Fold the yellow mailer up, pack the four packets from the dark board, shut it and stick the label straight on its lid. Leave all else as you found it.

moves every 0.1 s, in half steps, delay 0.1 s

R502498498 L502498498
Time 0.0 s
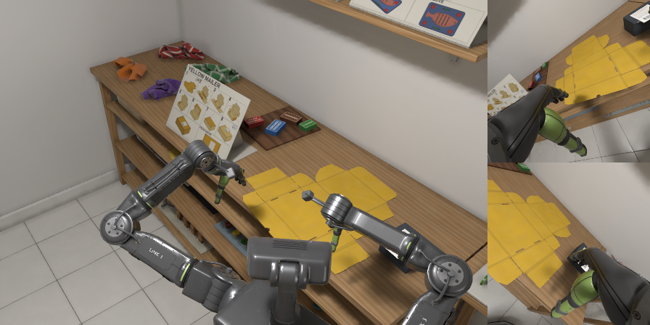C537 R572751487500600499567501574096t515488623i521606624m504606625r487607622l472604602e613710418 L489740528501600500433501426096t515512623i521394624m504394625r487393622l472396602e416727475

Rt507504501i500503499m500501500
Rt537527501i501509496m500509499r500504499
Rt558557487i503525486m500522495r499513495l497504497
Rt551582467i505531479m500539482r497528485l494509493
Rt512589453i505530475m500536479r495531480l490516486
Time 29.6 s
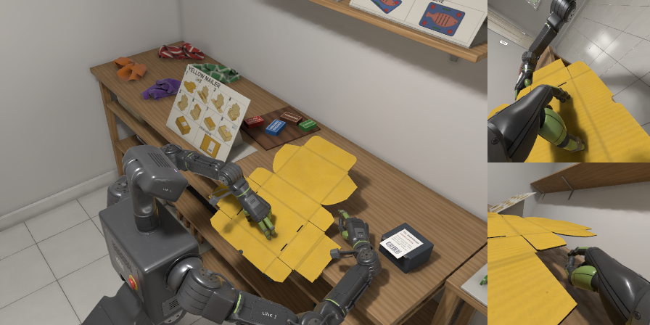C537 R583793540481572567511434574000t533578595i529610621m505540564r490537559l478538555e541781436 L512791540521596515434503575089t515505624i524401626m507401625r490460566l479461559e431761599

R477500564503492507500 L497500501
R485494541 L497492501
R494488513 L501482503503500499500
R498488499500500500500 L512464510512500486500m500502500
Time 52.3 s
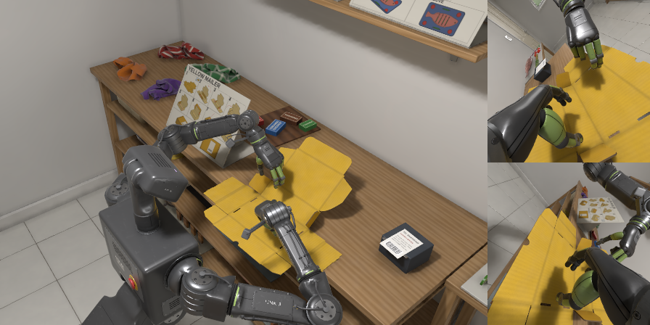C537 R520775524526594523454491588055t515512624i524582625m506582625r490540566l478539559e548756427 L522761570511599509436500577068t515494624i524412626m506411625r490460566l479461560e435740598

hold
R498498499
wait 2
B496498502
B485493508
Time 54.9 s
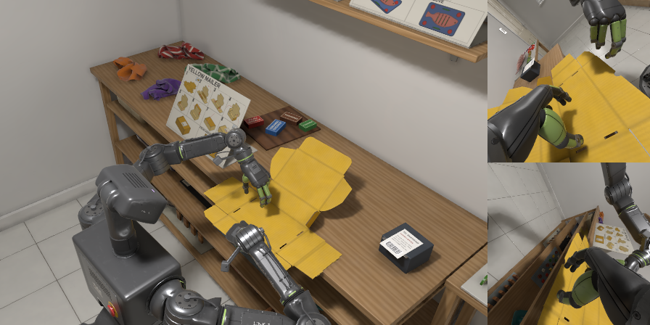C537 R498783506536587533430501572045t515517624i524577625m506577625r490540566l478539559e540759414 L510775559503600504433499574072t515497624i524410626m506410625r490460566l479461560e423746574

R497568500511494483500t500504500i500497500m500498500r500501500l501500500 L510554503499500502500
R520546520507500490500t501512498i499493499m500493499r500501498l500500498 L503542500500500500500e502518497
R539516535t499494501i500502501m500501501r500500501l500500501 L500538500e501514498
R531482529 L498528503e500508500
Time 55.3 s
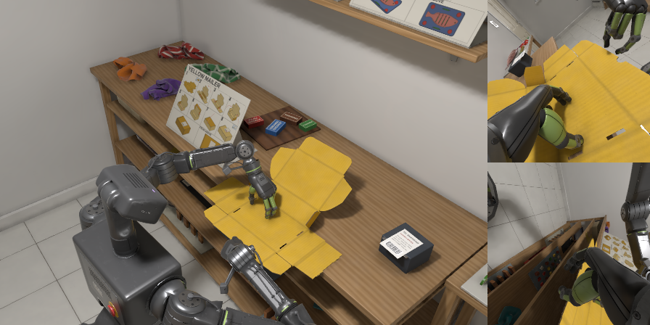C537 R498796506545579542425507566033t516525624i523573625m506573625r490541565l479539559e538767411 L515787560500600501434499575072t515497624i524410626m506410625r490460566l479461560e428752571

R518456516t499491501 Lm500498501
R519438517494500508500t498493500m500503500 Li500499500m500498501
R526432522485500516500t497494500 Lt499500500m500497501
R531436529480500523500 Lm501497501
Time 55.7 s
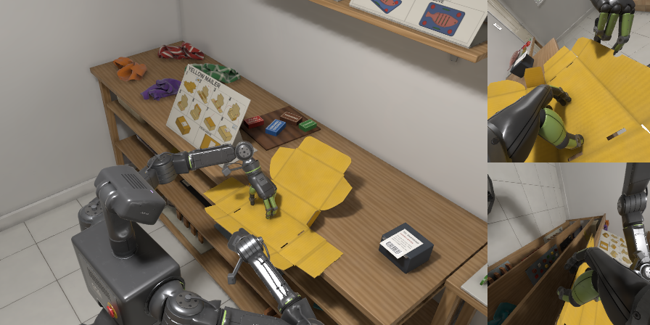C537 R503789510543581540425507565038t517521624i523575626m507573625r490541566l479539560e539763414 L515787560501600500433501575071t516497624i523410625m506411625r490460566l479461560e428752572

R536444535481500525500t496495500m499503500 Li500499500
R541454539482500524500 Li500499500m501496501
R544466541481498521500t496496500 Lt498501500m501496502
R546480543484498518500
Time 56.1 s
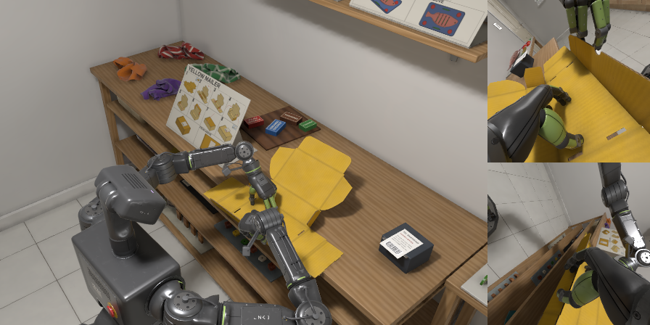C537 R510779516528592528424504564043t516518624i523575626m507576625r490541566l479539560e541756424 L515787560501600500433501575071t516497624i523410625m506410624r490460566l479461560e428752572

R545492540488500516500t496498500
R540504536491502511500m499500500e496494535
R534512531494500508500m499499500 Li501499500m501495502
R521510519t495499500m499498500
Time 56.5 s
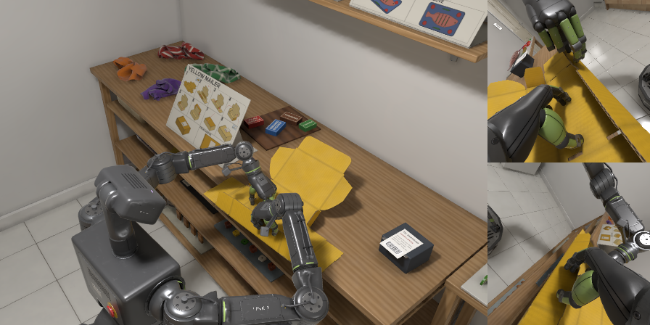C537 R519779525516597518423501564044t516517624i523575626m506577625r490541566l479539560e540755435 L515787560502600500433501574071t516497624i523410625m506411625r490460566l479461560e428752572

R510504507 Lt497501500m502495502
Rt495500500m500498500 Lm501494502
R500496500t495500500 Lt497502500
R490490490m501500500
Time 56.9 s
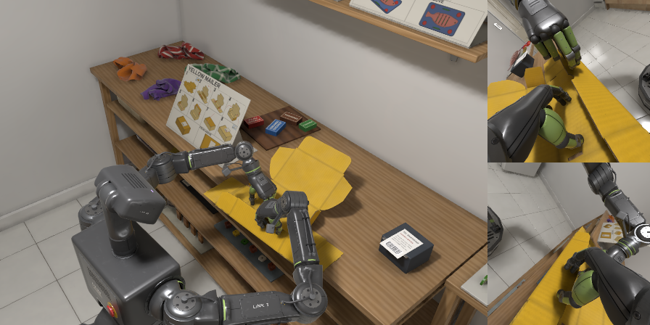C537 R520780526515597517423501563043t516517624i523575626m505575625r490541566l479539560e539755435 L515787560502600500433501574072t516497624i524409625m506410625r490460566l479461560e428752572

R480482477 Lt496502500i500499501
R470484470t496501500 Lm502493503
R464490468t497500500
R460502464t499500500 L496528499t500501500i499498500m501496502
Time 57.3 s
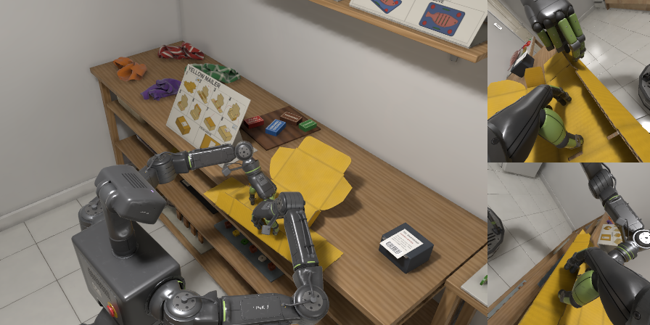C537 R517777522516597517423501563042t513518625i523575626m506575625r490541566l479539560e540754432 L515787560502600500433501574073t514498625i524409626m506410625r490460566l479461560e428752572

R460512464 Lt501494500i499502499m500502500r500500499l500500499
R474510475t501501500 Lt502487501i499506500m500506500r500500497l500500497
Rt502501500 Lt502479500i499510500m500509499
R497500500t503501500 Lt502481500i500508501m500507500r500500497l501500497
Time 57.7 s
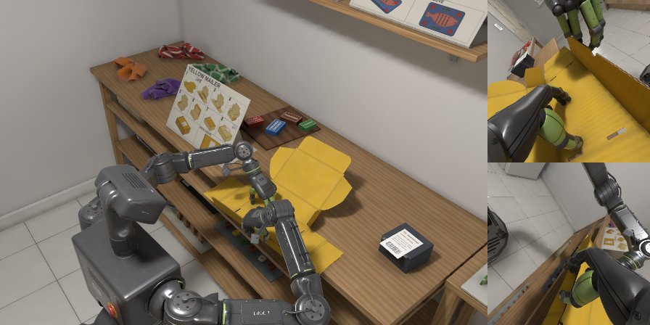C537 R509779515516597517423501563042t512518625i523575626m506575625r490541566l479539560e540756427 L515787560502600500433501575074t513499624i523408625m506411625r490460565l479461559e428752572

Lt502486500i500506500m500505500r500500497l501499497
Lt502491500m500498501
Lt502495500i500506500m500496501r500500497l500500498
R500498503 Lt502497500i500505501m500495501l500500498
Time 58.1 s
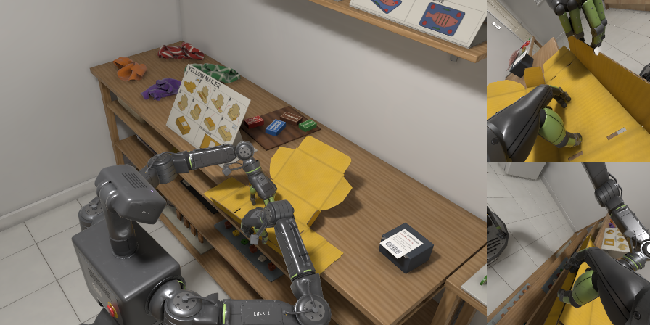C537 R509779515515597517423501563042t515519625i523575626m506575625r490541566l479539560e540756427 L515787560501600501433500575066t514493625i523408625m506417624r491460561l479460555e428751572

Lt502499500i500504501r499499498l500499499
Lt502500500i500503501m500494501r499498500l500499500
Lm500494501r499499501l500500502
Lt501501500r500500503
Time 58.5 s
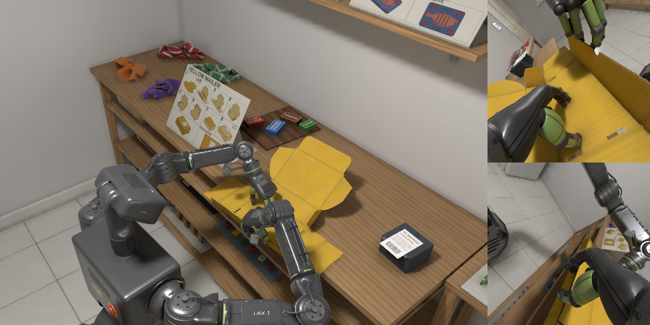C537 R509779515515597517423501563042t515519625i523575626m506575625r490541566l479539560e540756427 L515787560501600500434500575067t514494624i523408625m506416624r490459559l479459553e428751572

Lm500495501l500501502
R503500492501508506500t500505499i500494499m500495500 L494524501507498498500t501502500i501502500m500495501r500500503l501501502
R508502476504522518500t500505499 L494520498518496486500
R511504463505530526500t500505500i500494500m500495500e499510426 L495518496519496485500r500500502l501500502
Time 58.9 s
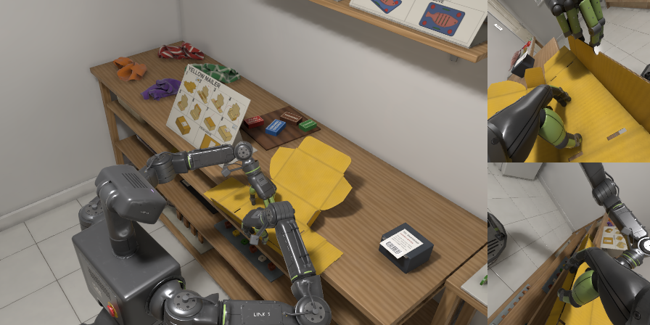C537 R509779514513598517426498567037t515521624i523572626m506573625r490541566l479539560e540756426 L515787560504600503433501574069t514494624i524409625m506413625r490459562l479461556e427752572

R512506459506532528500i500496500m500495500e495510415 L496518499510498493500
R514504458506534528500t500503500i500496500m500495500e489514416 L497518500t501502500m500499500r500500502l500500502
R515504461505534529500t500504500i500495500m500495500e485514418 Li499500501r500500502
R519506462508530526500t500504500i500495500m500495500e481508417 Ll500500502
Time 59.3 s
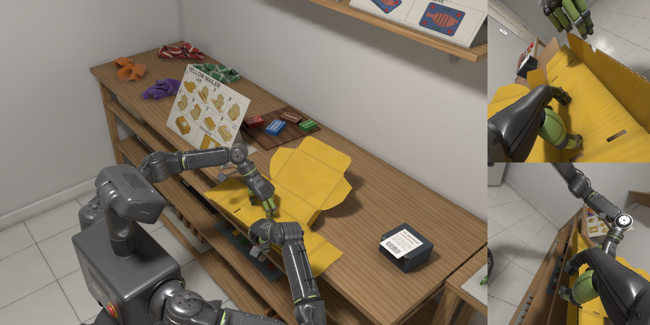C537 R511780505497598521447481583027t515525624i523566625m506567625r490541566l479539560e539759409 L515787559511599508432502573071t514496624i524410625m506410625r490459565l479461558e422753575

R528510461514526518500t500504500m500496500 Lt501502500l500500501
R537516458519524512500t500504500 Li499499500
R541520456521520511500t500502500i500498500 Lt501502500
R544522456523518510500t500509498i500495499m500496499r500500499l500500498 Li499499500
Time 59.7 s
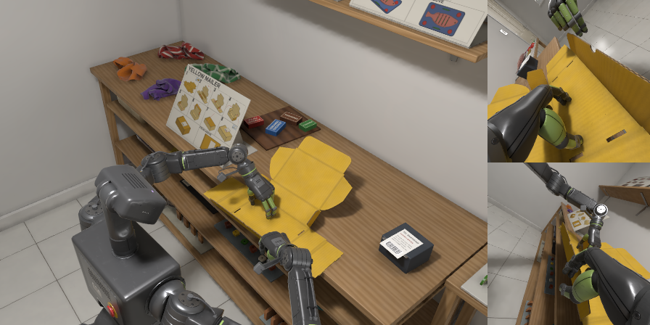C537 R518782497489594533467465588018t516530624i523562625m506562625r490541566l479539560e534760390 L515787559512599508432502574072t514497624i524410626m506410625r490459566l479461559e422753575

R546522457522518507500t500503499i500498499m500498499r500499500l500499500 Lt502501500
R549512475516514505500t499500500i500501500m500501500
R558498509508502503500m500502501r500500501l500500501
R562486540502486501500 Lt501500501
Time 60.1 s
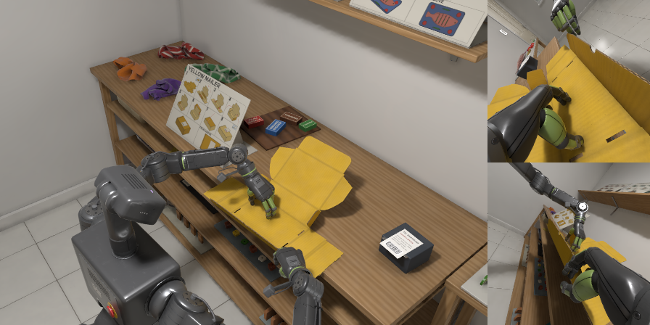C537 R528785490489587547479452585013t515533624i523560625m506561625r490540566l479538559e525757375 L515787559512599508432502574073t515498624i523410625m506410625r490459566l478461559e422753575

R562480558498470499500
R546476568498466499500m500501500e546536614 Lt501499501i500498500
R523478575500470500500e539518613 Lt500499500
R501484574500476500500
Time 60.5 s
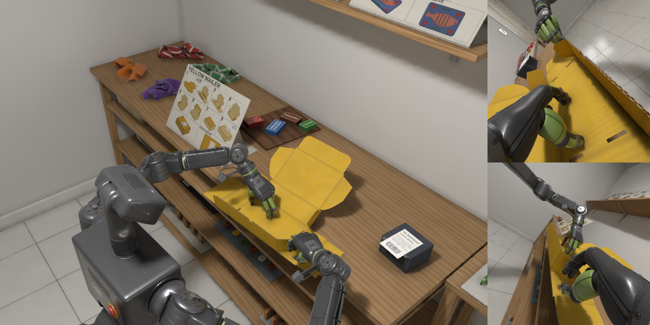C537 R539781503479587544462451579015t515531624i523561625m506561625r490540566l478539560e534765393 L515787559511599508432502574073t516498625i524410625m506410625r490459566l478461559e422753575

R484488566498478499500m500502501
R473494555498478499500
R465498546500478500500m500502501 Lt499499500
R460502535500478500500
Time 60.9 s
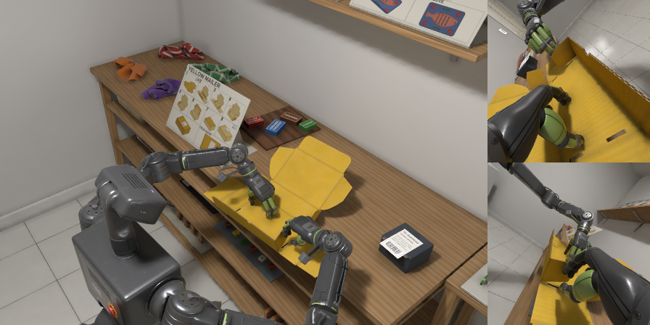C537 R535780516472587539449451571015t515531624i523561625m506562626r490540566l478539560e538767413 L515787559511599508432502573073t516498625i524410625m506410625r490459566l478461559e422752575

R461506525500480500500
R462508514500486500500i501502500m500499499 Lt498498499i500498500
R466508504
R476504502i501503501
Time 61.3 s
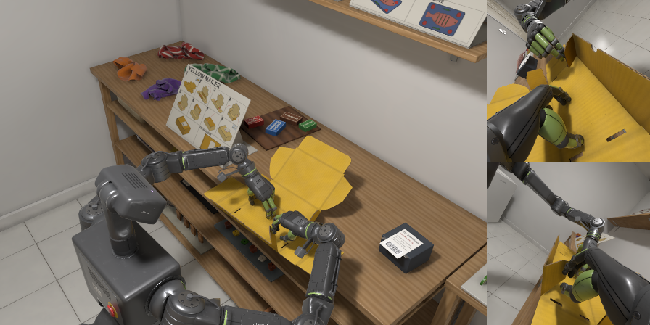C537 R527781520467587536440451564015t515531624i524561625m506562625r490540566l478539560e538769422 L515787559511599508432502573072t515497624i524409625m506410625r490459566l478461559e422752575

R490502500
R512496497500502500500 Lt499500500
R542490492500506500500e504486495
R557488481500510500500e504484485
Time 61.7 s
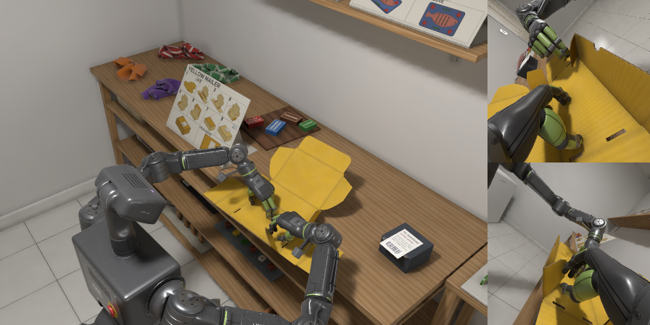C537 R527781520467587536441451565016t515531624i524563626m506562625r490540566l478539560e538770421 L515787559511599508432502573072t515496624i524409625m506410625r490459566l478461559e422753575

R556492467500514500500e501490466 Lt499500501i499499501
R545498451500518500500i500499500e497496442
R533504434500520500500e491498423
R521506443500514500500e490498431 Lt500501500
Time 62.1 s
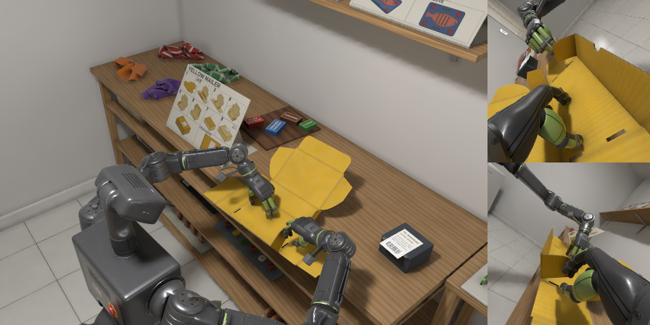C537 R538780511472587539449451571016t515531624i524563626m506562625r490540566l478539560e538767414 L515787559511599508432502574072t515496625i524410626m506410625r490459566l478461559e422753575

R508504473500506500500
hold
Li500497499
hold
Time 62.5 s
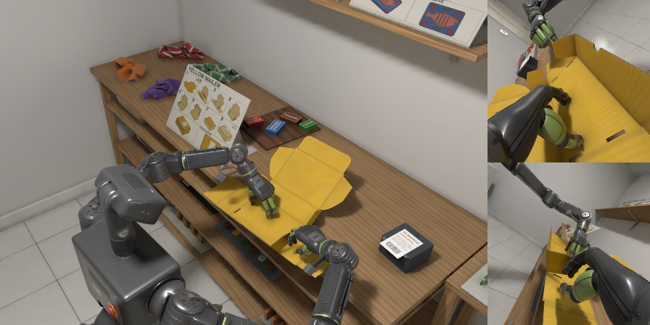C537 R540781506474587541452451573016t515531624i524562626m506562625r490540566l478539560e537767405 L515787559512599507432502574072t514497625i523410626m506410625r490459566l478461559e422753575

R500498500
R512500474506510502500t500495500i500505499m500506500
R536504430520530507500 L499516502
R551510398527542511500t500492501i500508500m500508501 Lt500501500
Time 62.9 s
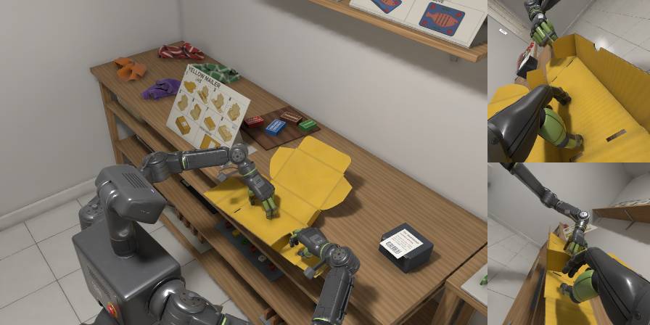C537 R542781502475585546457448574020t515529624i524564625m506565625r490540566l478539560e536767402 L515787559511599508432502574072t515497624i524409625m506410625r490459566l478461560e422752575

R552514389529542512500t500495500e440474368 Lt500501500
R548528398520532510500t500494500i500506500m500505500e446472400 L499516502
R547548410509516505500e461500445
R533576434t501494500i500505500m500505500e475536481 Lt501500500
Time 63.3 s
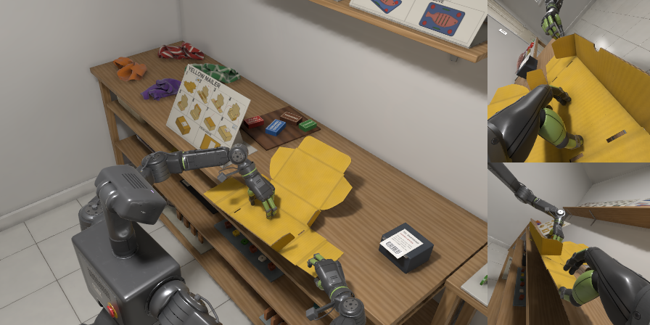C537 R554785480484575565482433572034t514522624i524572625m506572625r490540566l478539560e524763375 L515787559511599508432502574073t515498624i523410625m506410625r490459566l478461559e422753575

R514600468e478574506
R492604504t500494500i499505500m500506500e477596523
R474586530t500496500e479586527
R457556555t500495500i500506500m500506500 Li500496501
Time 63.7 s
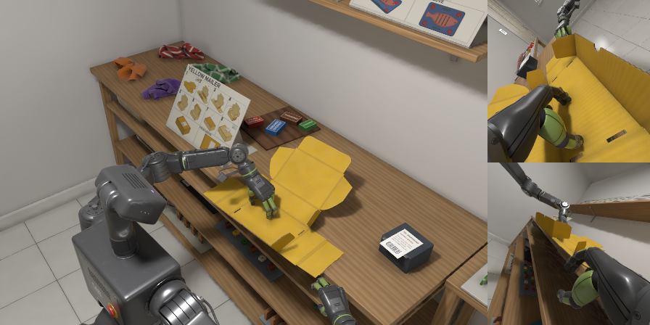C537 R555805475484574566482433572046t515516624i524577625m507577625r490540566l478539560e519777375 L515787559511599508432502574073t515498624i524410625m506410625r490459566l478461559e422753575

R441528576t500496500
R433512587t500494500i500506500m500506500
R431506590t500496500
R448496568t500494500i500505500m500506500e510508526 L499518502505498504500
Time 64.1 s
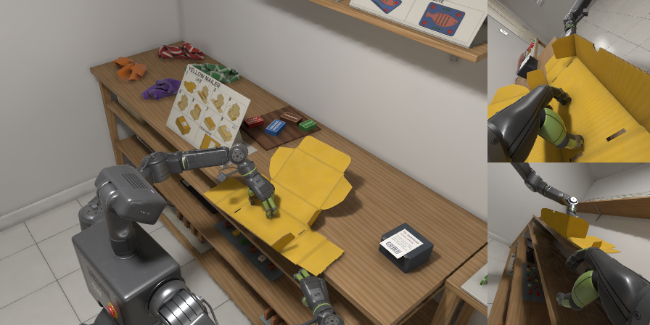C537 R543811491484574565482433572057t515511624i524583625m507583625r490540566l478539560e517787381 L515787559512599508432502573073t515498624i523409626m506410625r490459566l478461559e422753575

R476476532t500496500 Li500497499
R495462504t500494500i500505500m500505500
R501458496t500496500m500505500 Li500497499
R501456496t500495500i500506500m500508499 Lt500499500
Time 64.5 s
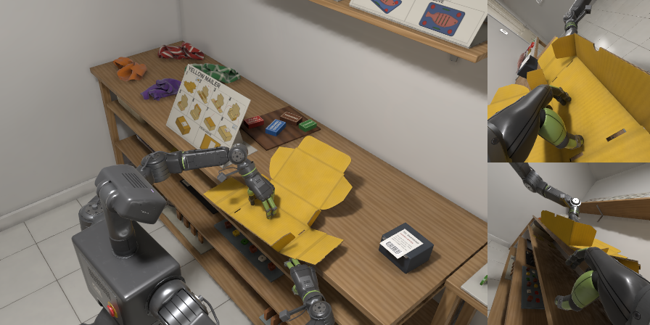C537 R537806497484574565482433572068t515505624i524588625m506587626r490540566l478539560e519786383 L515787559512599508432502573073t515498624i524409625m506410625r490459566l478461560e422753575

R501454496i500504500m500509499
R502446497498500499500t500497500i500503500m500508499
R507434498496502499500m500506499
R512422501493506500500m500504500 Lt499499500
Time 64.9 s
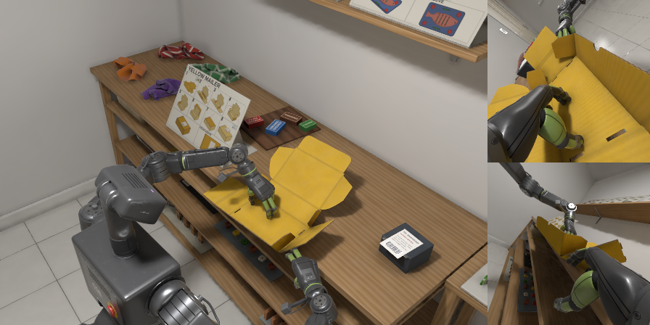C537 R538796496485575564482434573078t515501624i524593625m506595625r490540566l478539560e521781381 L515787559511599508432502573073t515498624i524409625m506410625r490459566l478461559e422752575

R515410509488510499500
R511406516485512496500m500501500
R498410519482512497500
R487420520484512498500m500498500 Lt500499500
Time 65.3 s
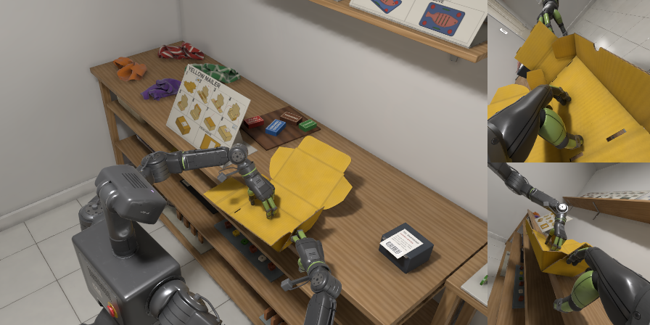C537 R541777498491581558486441580079t515500624i523591626m506597625r490540566l478539560e527770382 L515787559512599508432502573073t515497624i524409625m506410625r490459566l478461560e422752575

R480432520484512498500i500503500m500497500
R472452526488506499500e523474535
R466476542494494501500i501503500m500498500 Li500498500
R483496525502486501500
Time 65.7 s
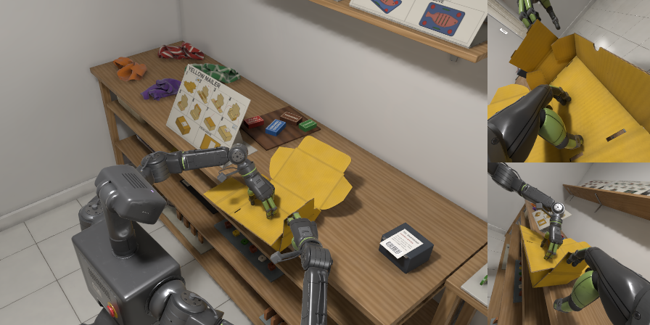C537 R536765503495586550490450586078t515500624i523593626m506594625r490540566l478539560e532762388 L515787559512599508432502573073t515497624i524409625m506410625r490459566l478461559e422753575

R525508481506486502500
R554518446506492502500
R563528435 Lt500499500i499499501
R560542438
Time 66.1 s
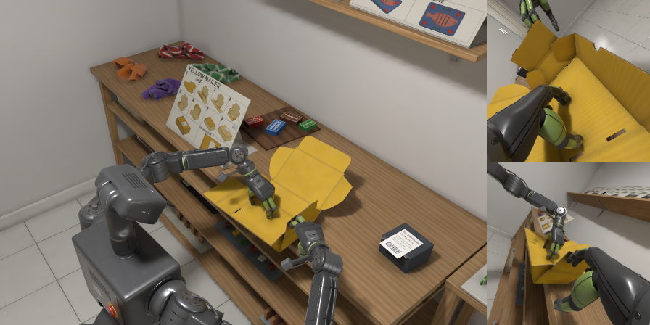C537 R544768496490585552484447583079t515500624i524594626m506594625r490540566l478539560e530764385 L515787559511599508432502573072t515497624i524409625m506410625r490459566l478461559e422753575

R554558443i500500499
R547572453 Lt500503500i500494500m500497500
R539582462i500499500
R525568474 L499502502t500501500i500497500m500500499
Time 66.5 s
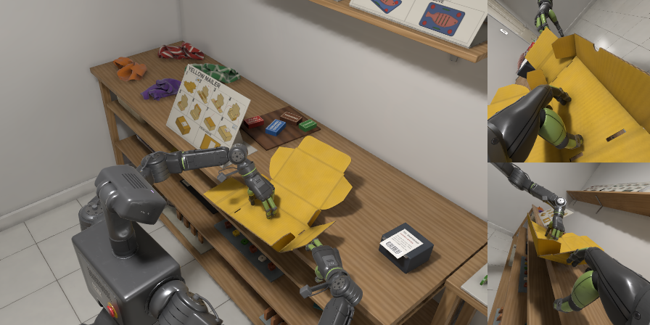C537 R553781486490585552484447583079t515500624i524594625m506594625r490540566l478539560e527766380 L515787559512599508432502573074t515497624i524409626m506408625r490459566l478461560e422753575

R510532490 L500474500t500499500i500497499m500502500
L500434503t500496500i500501499m500505500
R497496500 L495394509
L483396532497504490500t500495500i500505500m500505500
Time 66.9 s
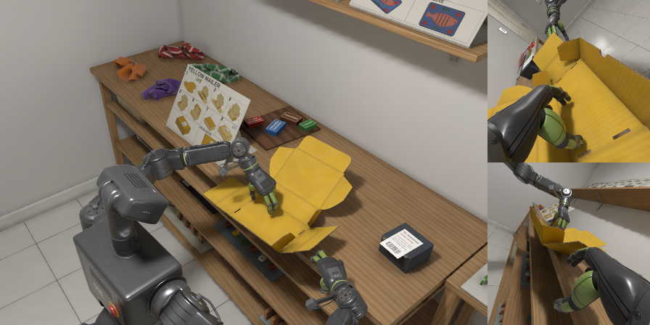C537 R556788484489585552484447583078t515500624i524593625m506594625r490540566l478539560e525768378 L515778560510599510432500573072t515496624i523408625m506411625r490459566l479461559e423749574

L466424570492512474500t500496500i500506500e464488518
R496498502 L455452601490518464500t500495500i500506500m500505500e452508523
L455466611488520460500t500495500i500505500
L470490588490516470500t500495500i500505500m500505500
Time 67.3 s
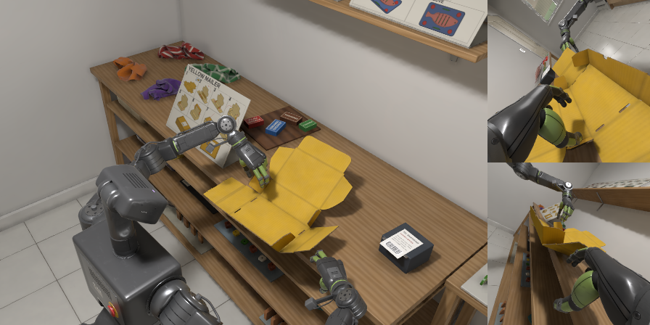C537 R556788484490585552484447583078t515500624i524593625m506594625r490540566l478539560e525767378 L509763576530595502441517579061t515491624i523414625m506416625r490459566l479461559e417745577

L495520546495508484500t500495500i500505500m500504500
L515546514t500496500i500505500m500505500
L524560501t500496500i500505500m500504500
L520548497t500496500i500505500m500505500
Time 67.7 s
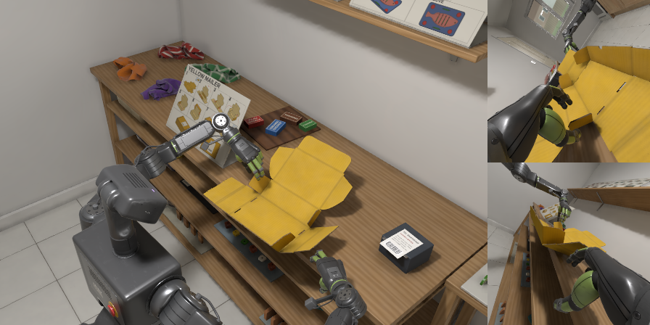C537 R556788484490585552484447583078t515500624i524593625m506594625r490540566l478539560e525767378 L511770585540591497448526581049t515485624i523421625m506422625r490459566l479461560e418752577

L507522498t500496500i500505500m500504500
Lt500496500i500504500
L497498500t500493499i500504500m500504499l500500499
Lt500498500i500501500m500501500l501500500
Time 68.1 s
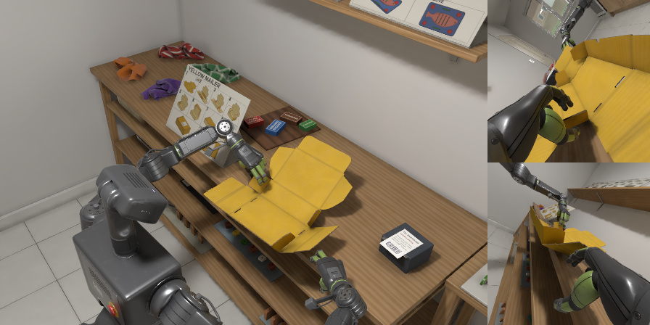C537 R556788484490585552484447583078t515500624i524593625m506594625r490540566l478539560e525767378 L512773585540591497448526581041t515481624i523426625m506426625r490459566l478461559e418753576

Lt501492499i500504499m500504499r500500499l500500499
Lt500499500i500502500m500501500r500500501l500500501
Lt500493499i500504500m500504500r500500499l500500499
Lt500502501i500498501m500499501r500500501l500500501
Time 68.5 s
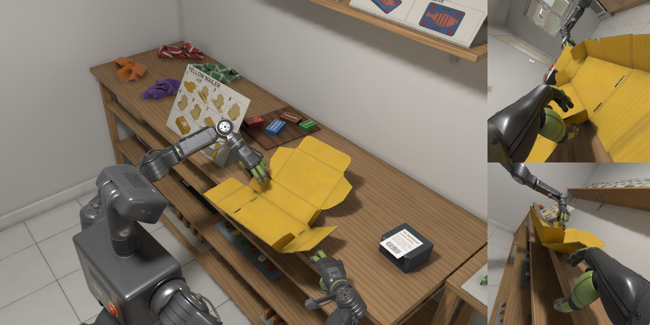C537 R556788484490585552484447583078t515500624i524593625m506594625r490540566l478539560e525767378 L512773585540592497448526581031t515475624i523429625m506429625r490459566l478461559e419753576

Lt500493499i500502499m500503499r500500499l501500499
Lt500501501i500502500m500502500r500500501l501500501
Lt500494499i500505499m500504499r500500499l501500499
Lt500503501i500501501m500501501r500500501l500500501
Lt500495499i500501500m500502500r500500499l500500499
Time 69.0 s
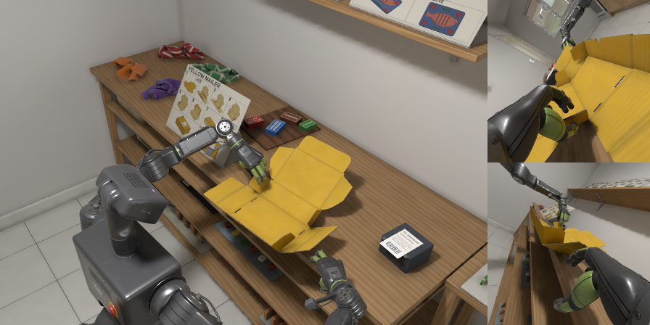C537 R556788484490585552484447583078t515500624i524593625m506594625r490540566l478539560e525767378 L512773585540592497448526581026t515473624i523432625m506432625r490460566l479461559e419753576

Lt500500501i500502501m500502501r500500501l500500501
Lt500492498i500504499m500503499r500500499l500500499
Lt500501500i500502500m500501500r500500501l500500501
Lt500502500
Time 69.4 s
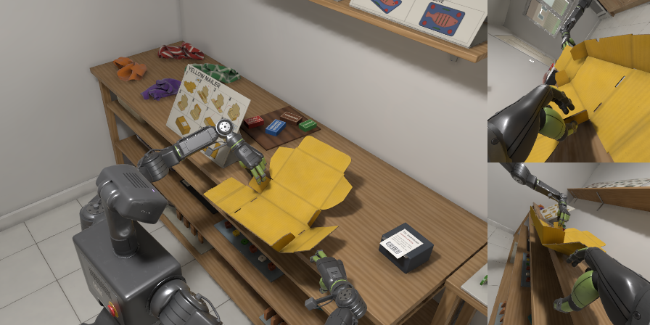C537 R556788484490585552484447583078t515500624i524593625m506594625r490540566l478539560e525767378 L512773585540592497448526581018t515468623i523435625m506435625r490460565l479461559e419753576

Lt500501500i500500501
Lt501488497i499506498m500505498r500500498l500500498
Lt500497500i500502500m500502500r500500499l500500499
Lt501487496i499507498m500507498r500500498l500500498
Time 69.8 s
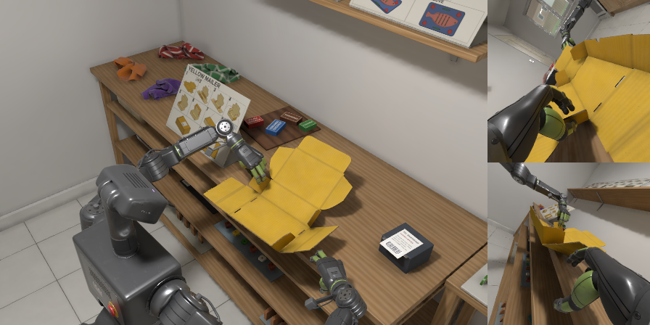C537 R556788484490585552484447583078t515500624i524593625m506594625r490540566l478539560e525767378 L512773585540592497448526581010t516463622i523439624m506438624r490460565l478461559e419753576

Lt502480492i499511497m499511496r500500497l501500497
hold
Li499508497m500507497r500500497l501499497
Lt502487494i499509497m500507497r500500497l501499498
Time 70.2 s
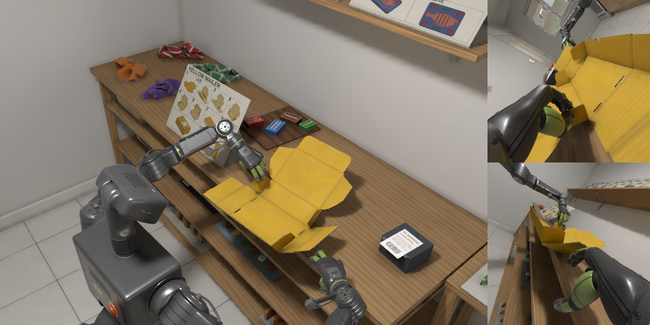C537 R556788484490585552484447583078t515500624i524593625m506594625r490540566l478539560e525767378 L512773585540592497448526581000t516456620i523443624m505443622r490460562l479461556e419753576

Lt503479489i498513495m500511495l500499498
Lt503477487i498514494m499512494r500500497l500500498
Lt503474486i497517493m499515493l500500498
Lr500499497l500499498
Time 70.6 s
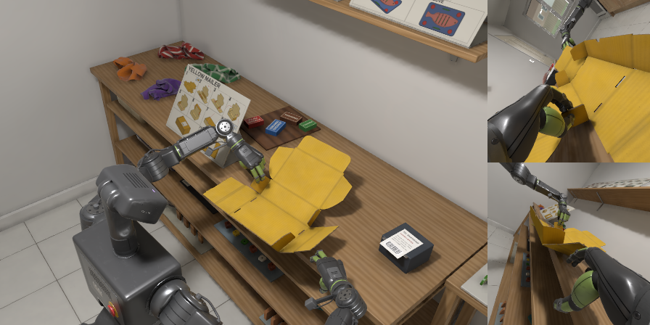C537 R556788484490585552484447583078t515500624i524593625m506594625r490540566l478539560e525767378 L512773585540591497448526581000t516455620i523443624m506443622r490460559l479460553e419753576

Lt504474485
Lt504473485i498518492m501515492l500499499
Lr499499499l500499499
hold
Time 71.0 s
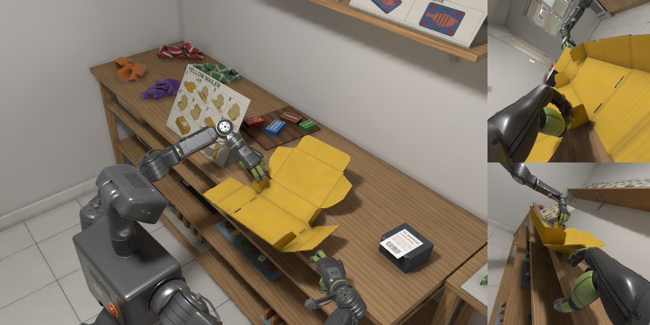C537 R556788484490585552484447583078t515500624i524593625m506594625r490540566l478539560e525767378 L512773585540591497448526581000t516455620i520443624m507444623r490459557l478459552e419753576

hold
Lr500499499
hold
R496496499
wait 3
